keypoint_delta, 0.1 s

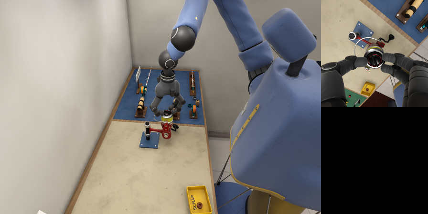R 32 583 707, 0 100 0, 90 0 43, 31, tips 0 -28 159, 15 26 160, -15 26 160. Camera 781, 0 61 79, 100 0 0

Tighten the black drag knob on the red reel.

R500500500506500504494500498t500502500i500495500m500495500
